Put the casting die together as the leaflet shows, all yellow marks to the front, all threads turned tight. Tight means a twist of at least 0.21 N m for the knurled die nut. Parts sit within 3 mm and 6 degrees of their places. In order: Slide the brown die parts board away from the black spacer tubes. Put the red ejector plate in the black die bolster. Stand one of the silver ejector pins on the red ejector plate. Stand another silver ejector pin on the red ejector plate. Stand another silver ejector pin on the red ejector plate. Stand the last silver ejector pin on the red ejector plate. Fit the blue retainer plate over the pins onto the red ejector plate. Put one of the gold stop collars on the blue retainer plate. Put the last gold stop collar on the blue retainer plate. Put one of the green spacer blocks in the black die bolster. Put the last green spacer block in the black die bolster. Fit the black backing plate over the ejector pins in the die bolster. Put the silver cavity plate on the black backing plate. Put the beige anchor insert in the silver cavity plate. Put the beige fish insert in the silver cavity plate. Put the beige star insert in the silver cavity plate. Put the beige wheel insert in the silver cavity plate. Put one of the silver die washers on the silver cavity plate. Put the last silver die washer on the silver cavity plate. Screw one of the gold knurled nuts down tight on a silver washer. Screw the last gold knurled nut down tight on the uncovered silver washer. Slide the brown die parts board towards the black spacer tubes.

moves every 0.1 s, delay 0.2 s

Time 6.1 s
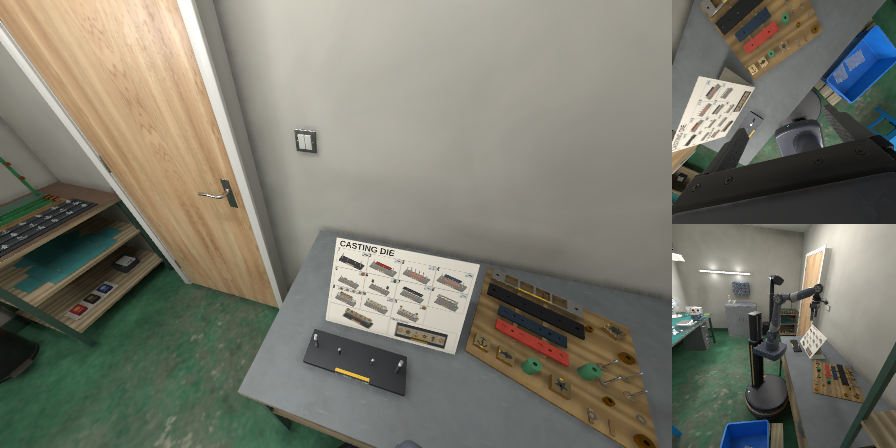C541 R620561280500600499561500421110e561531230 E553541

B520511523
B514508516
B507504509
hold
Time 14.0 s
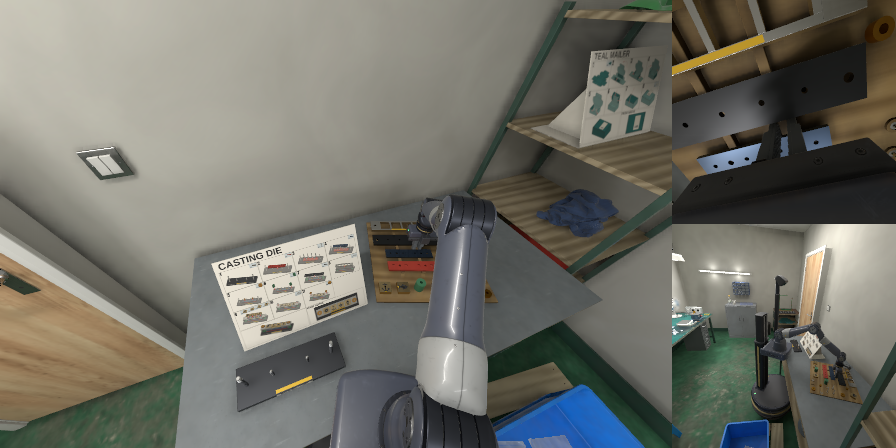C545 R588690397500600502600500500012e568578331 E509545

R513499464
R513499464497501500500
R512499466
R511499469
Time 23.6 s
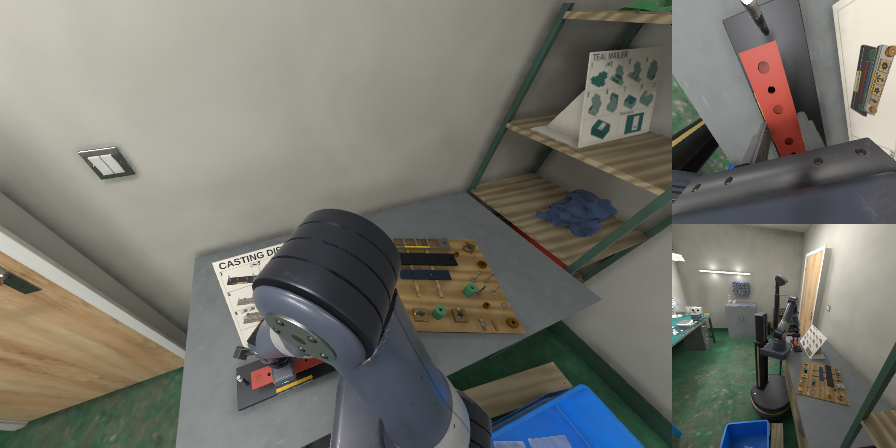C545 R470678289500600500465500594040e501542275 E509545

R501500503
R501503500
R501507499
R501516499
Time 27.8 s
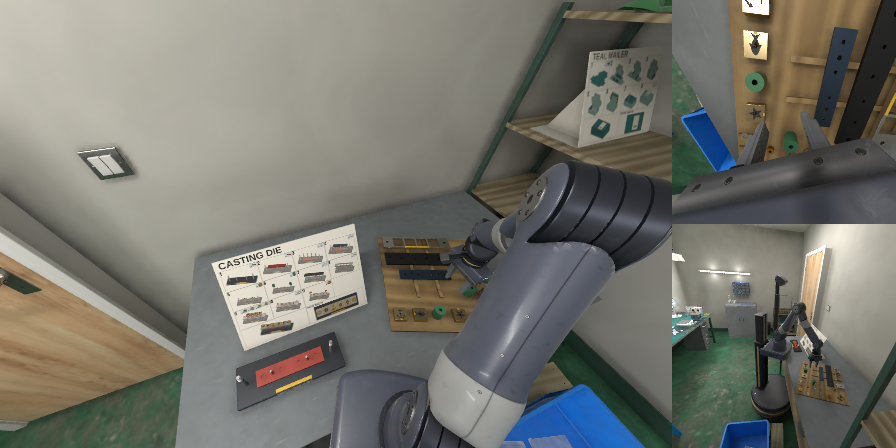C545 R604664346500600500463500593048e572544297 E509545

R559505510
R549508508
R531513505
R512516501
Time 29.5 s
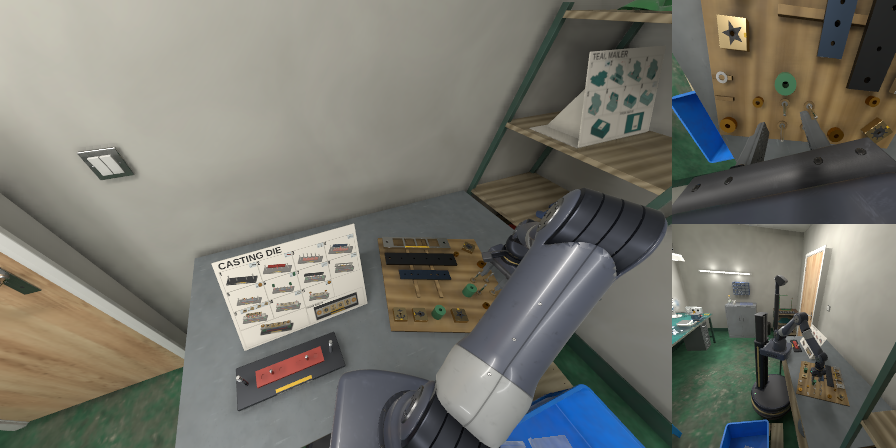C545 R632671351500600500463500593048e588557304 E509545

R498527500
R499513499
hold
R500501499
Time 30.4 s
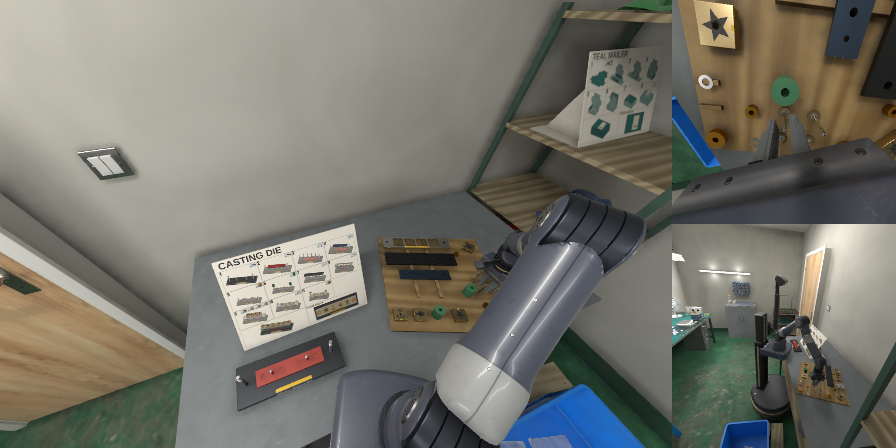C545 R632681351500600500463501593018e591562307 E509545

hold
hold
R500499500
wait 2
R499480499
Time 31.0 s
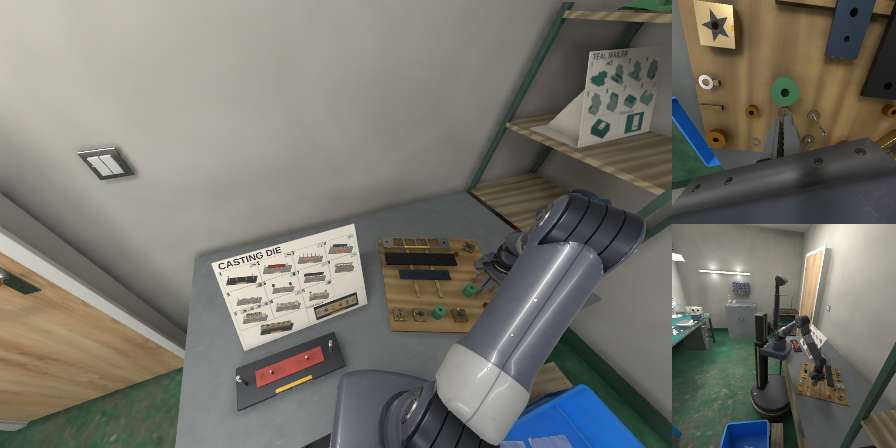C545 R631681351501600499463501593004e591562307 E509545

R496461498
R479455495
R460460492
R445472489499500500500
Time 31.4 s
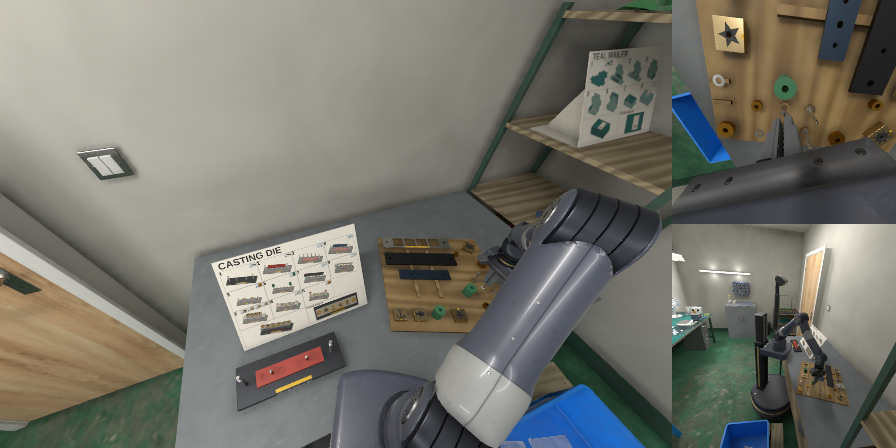C545 R628669350501600500463501593004e585554302 E509545

R439488488
R435496487498500500500
R435498486
R435499485
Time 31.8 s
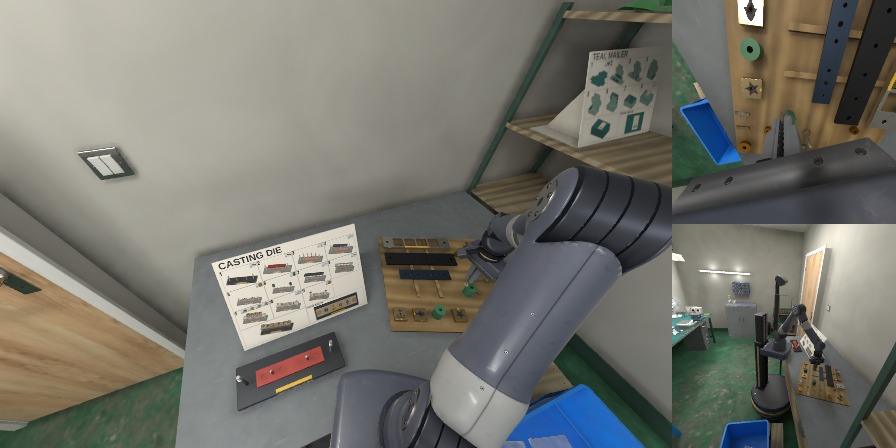C545 R602661345502600498463503593004e570542296 E509545

R435499484499500500500
R436499483498500500500
R436499482498501501500
R435499481498501501500
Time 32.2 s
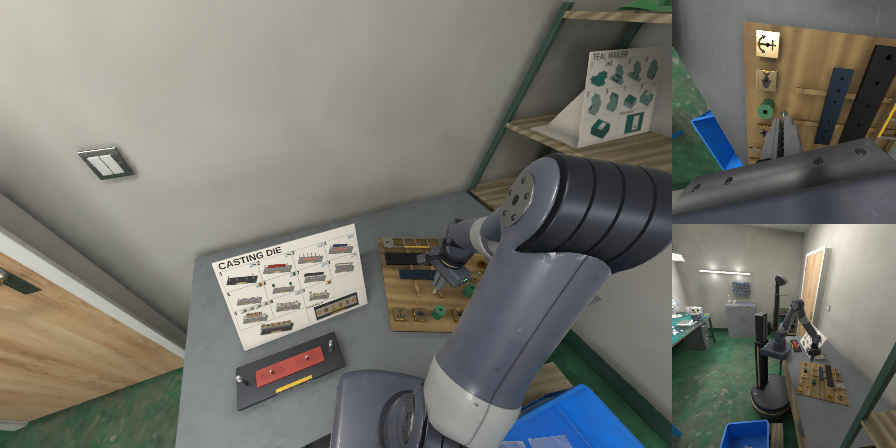C545 R574660338503600496463505593004e556536290 E509545

R437499481
R436499479499500500500
R438499479499500500500
R437500478498500501500
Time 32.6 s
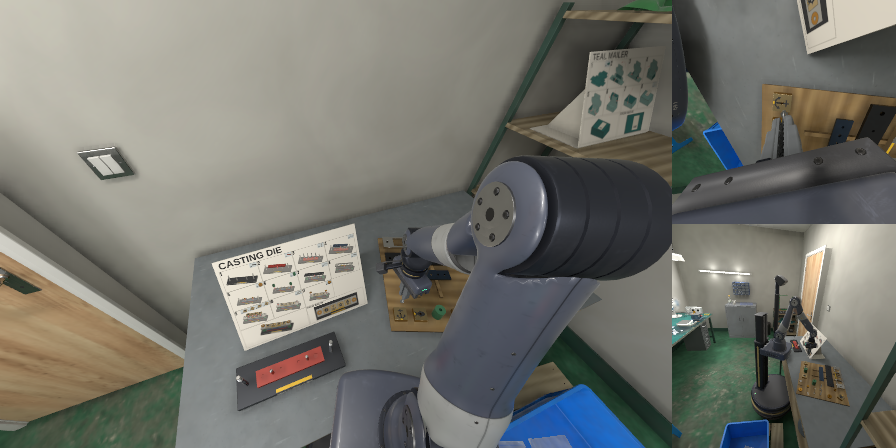C545 R546660330504600494463507593004e544533283 E509545

R438500477498501501500
R437499475498501501500
R438499474498500501500
R438499473498500501500
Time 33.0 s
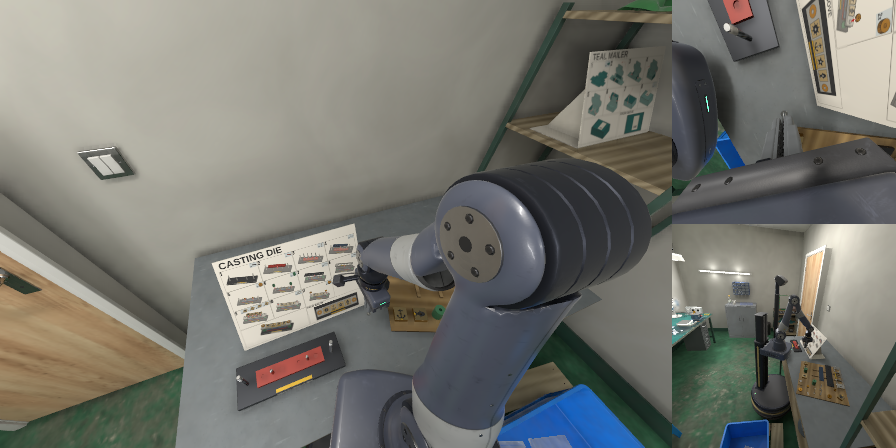C545 R519660320505600492464509593004e535532279 E509545

R439499473
R438499472498501500500
R440499471
R440499470498500501500
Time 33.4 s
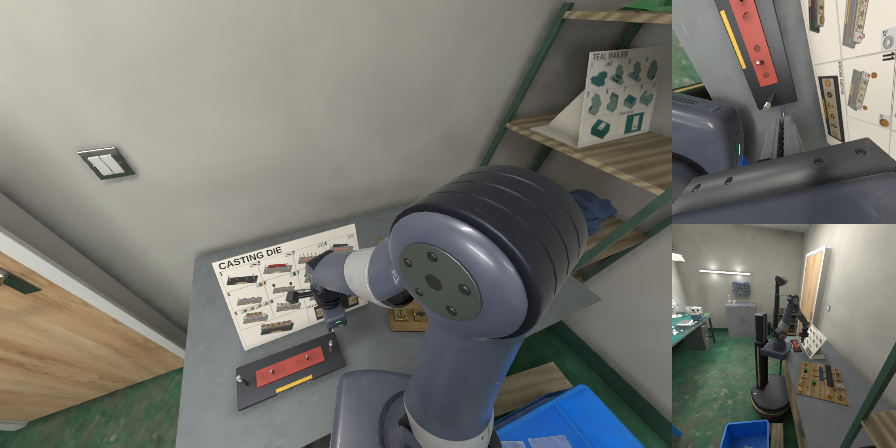C545 R493659307505599491464511593004e524533276 E509545

R441499469498500501500
R441503469498501500500
R443509469
R454521475498500501500
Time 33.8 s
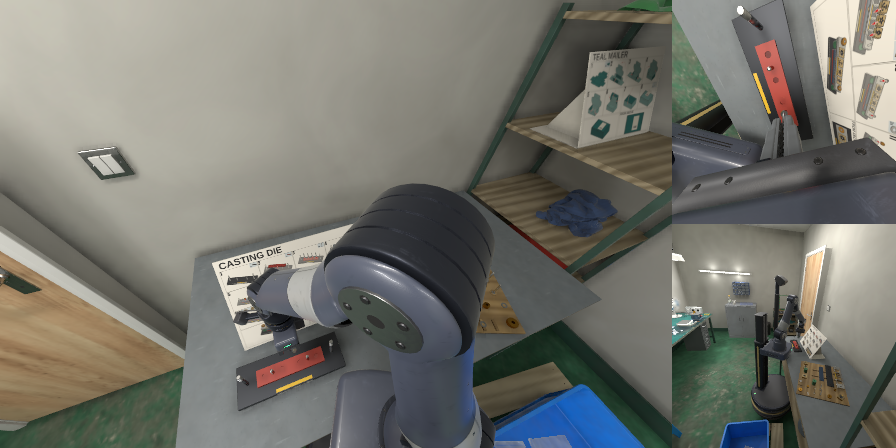C545 R467660294506599489465513593004e511537273 E509545

R467530482
R482529492
R493524497
R499514500
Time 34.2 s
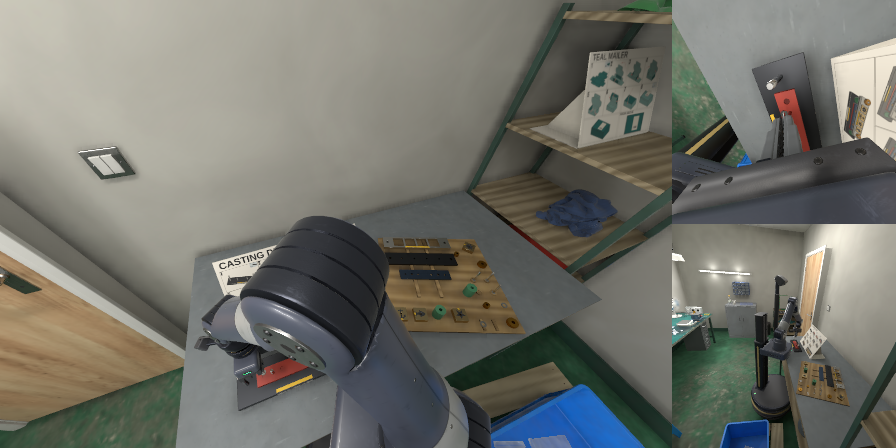C545 R453670286506599487465514593004e496545274 E509545

R501506501
hold
R501500500
hold
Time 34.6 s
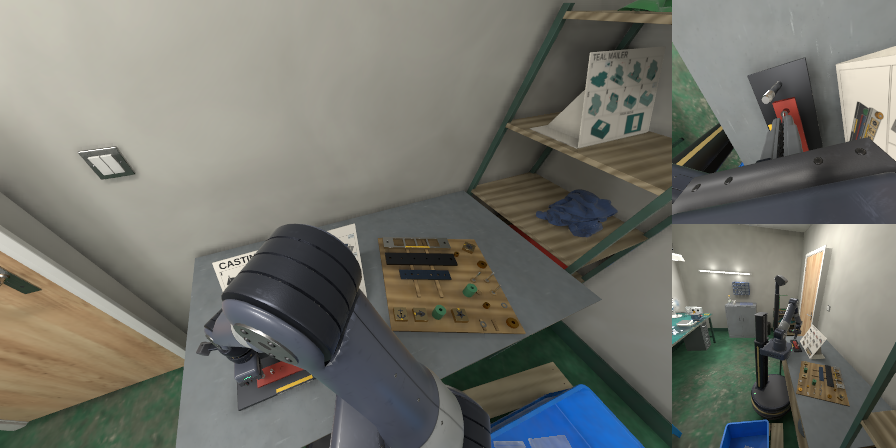C545 R452674286505599487465514593004e494547275 E509545

hold
hold
hold
R501500501
R502500501
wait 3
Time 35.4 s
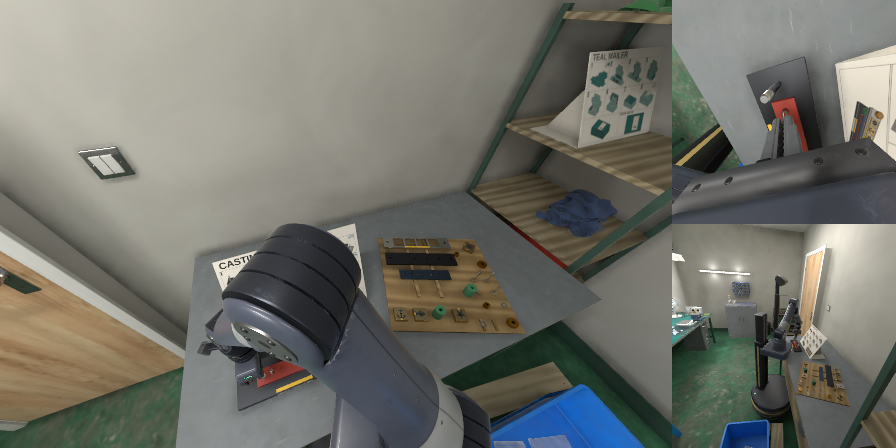C545 R452675286505599487465514593004e494547275 E509545

R500502500
R500505500
R501505500
R501503500
R501501501
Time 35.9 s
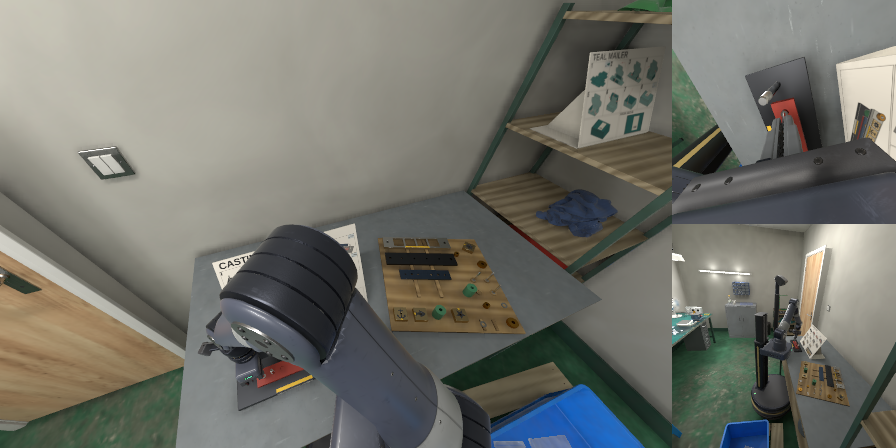C545 R452676286505599487465514593004e492548275 E509545

R500500501501500500500
R501500500504500502500
R502501498507500503500
R502501497508500503500
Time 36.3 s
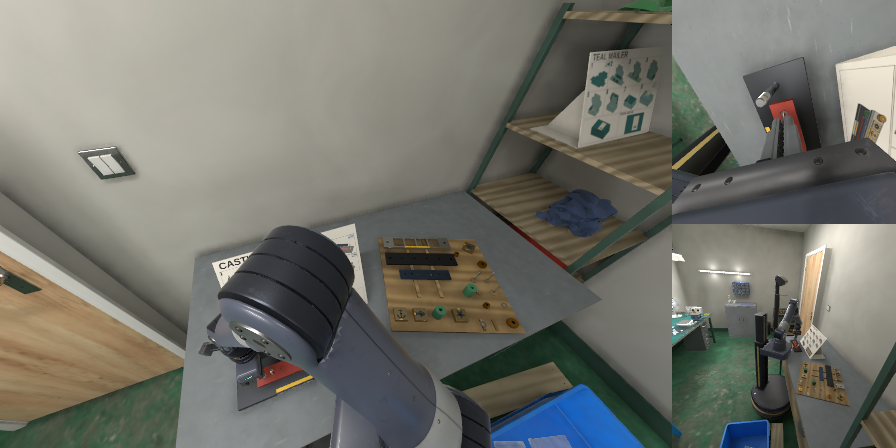C545 R452677286504599490465511593004e492548275 E509545

R501501497507500502500
R501500498504500502500
R501500499502500501500
hold
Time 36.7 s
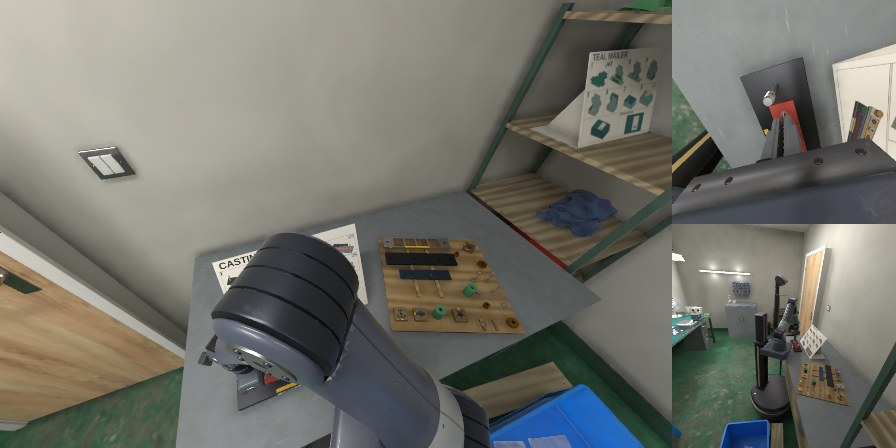C545 R453677285501600499464501593004e493546271 E509545

hold
R501500500500500500510
hold
hold
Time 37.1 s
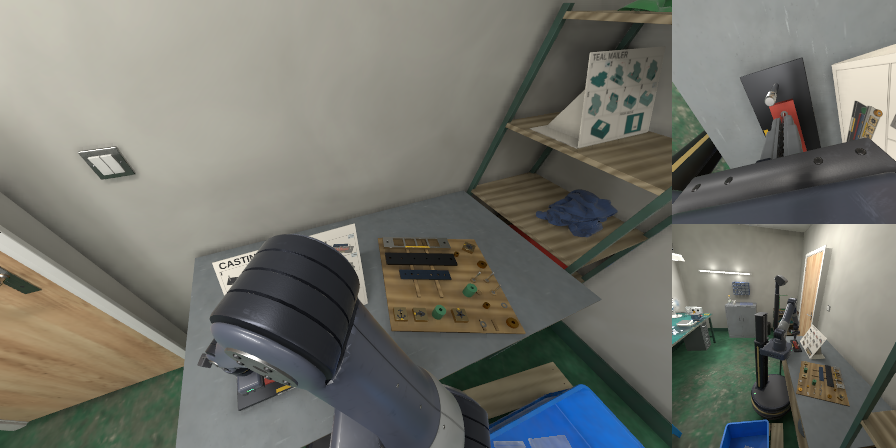C545 R452677285501600500465500593008e493546271 E509545

hold
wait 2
R504481501500500500504
R510463503
R530464510
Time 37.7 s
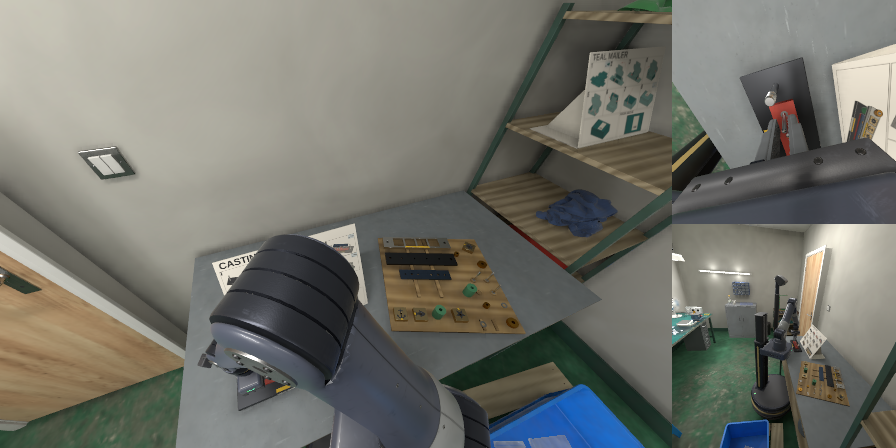C545 R453677285501600500464500593014e496544270 E509545

R549476517
R561486520
R563495521
R565500522
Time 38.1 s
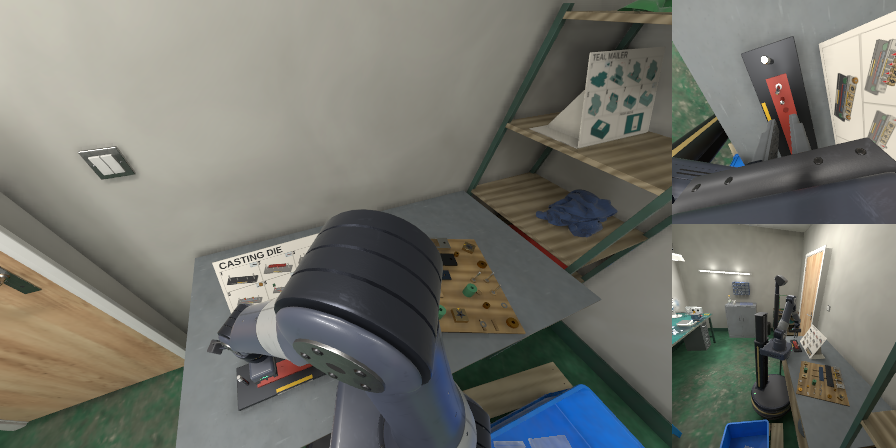C545 R468663291500600500464500593018e514535270 E509545

R564501521
R565501522
R566500522
R565500522
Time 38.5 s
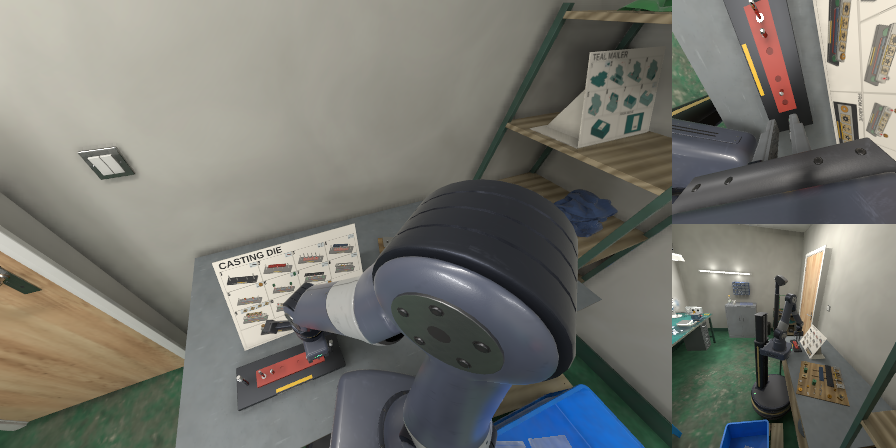C545 R495663300500600500465500593018e528531271 E509545

R564501522501499499500
R565501522
R566501522
R564501521
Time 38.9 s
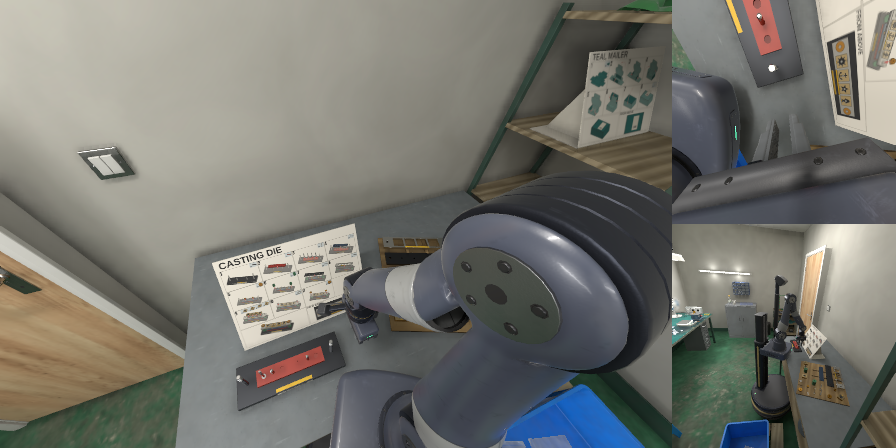C545 R523663310500600500464500593018e539530273 E509545

R565501522
R565501522
R567501522
R566501522
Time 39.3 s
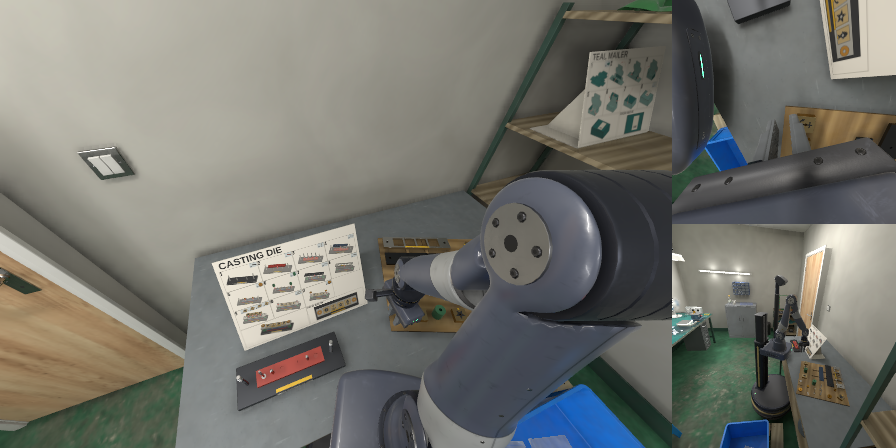C545 R550663319499600500464500593018e548531279 E509545

R565501522500499499500
R565501522
R564501522
R564501522
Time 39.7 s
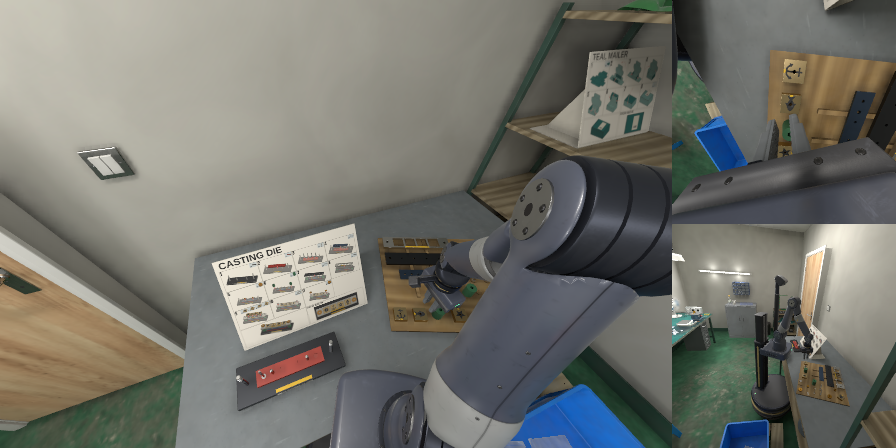C545 R578664328499600500463500593018e560536287 E509545

R565501522
R565501521
R566501522
R564501522
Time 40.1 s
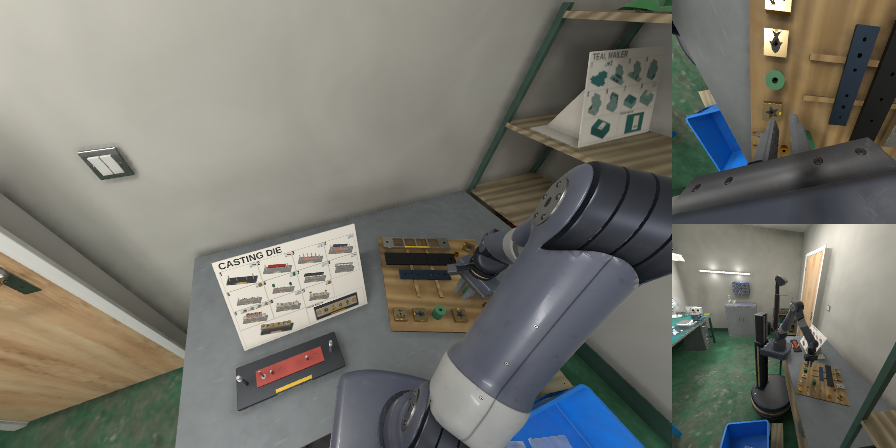C545 R606664338500600500463500593018e575543294 E509545

R562502521
R558505519
R550508516501499499500
R530513510
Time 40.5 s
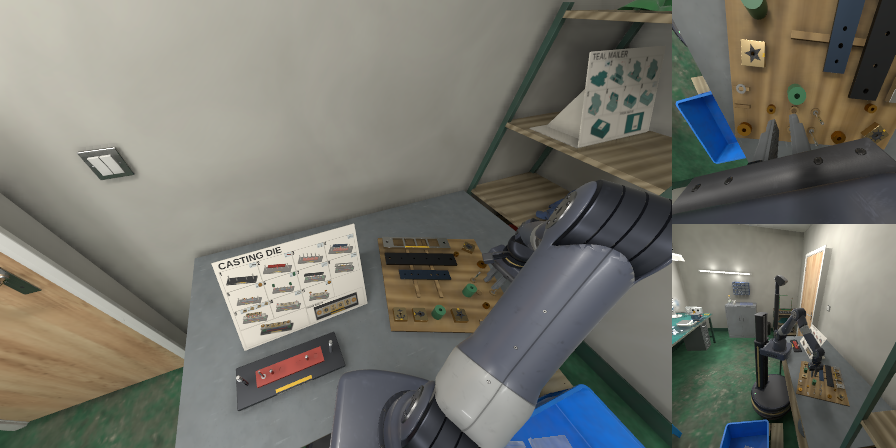C545 R633665347500600500463500593018e589555300 E509545

R512516504
R502510501
R500503500
hold
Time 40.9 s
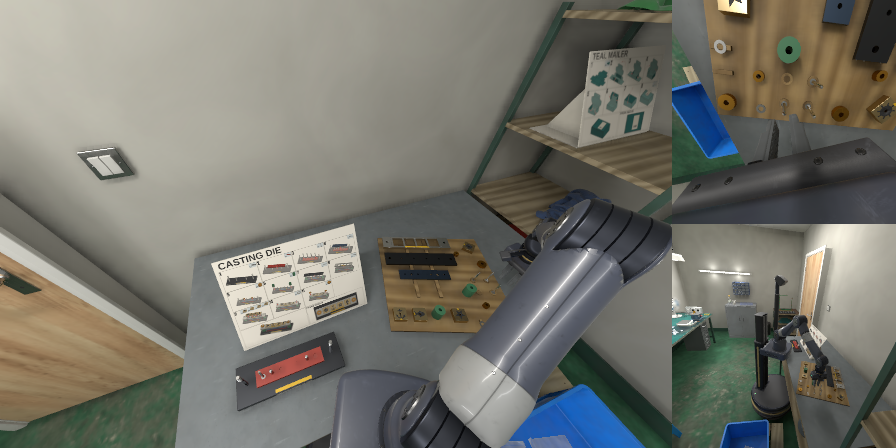C545 R644671351500600500462500593018e595562304 E509545

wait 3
R499499499
R498499499
hold
hold
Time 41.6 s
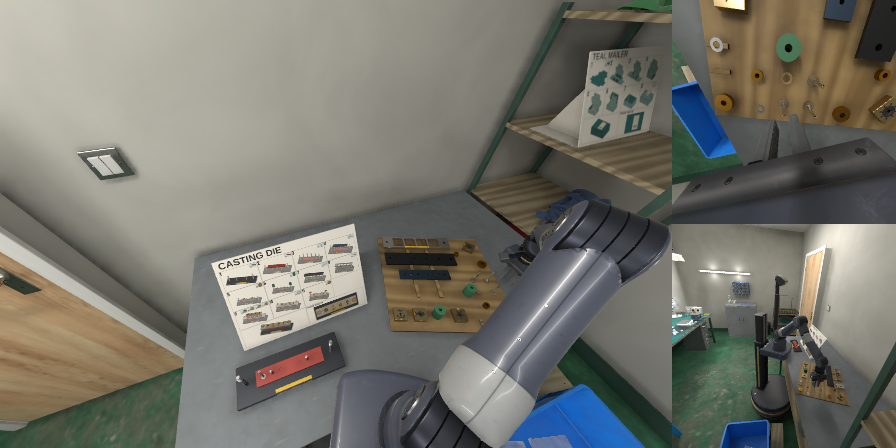C545 R644671351500600500462500593018e595562304 E509545

hold
R500516499499501500500
R500530499
R499527499
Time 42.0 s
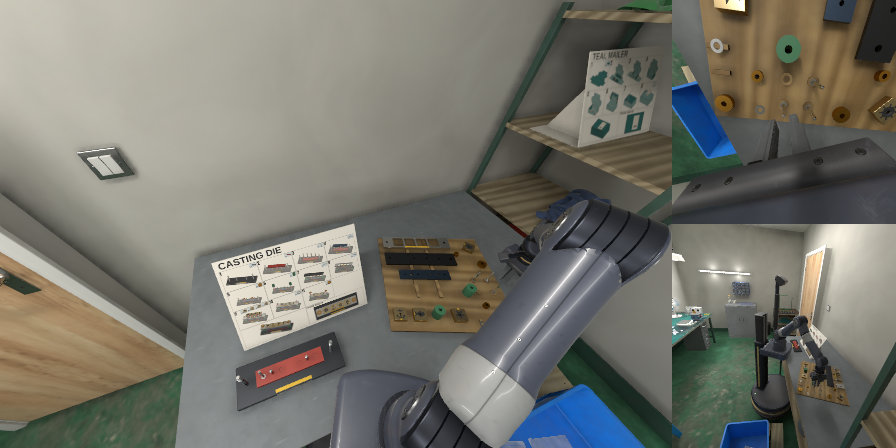C545 R644673351500600500463500593018e596563305 E509545

R499514499
hold
hold
R500499499
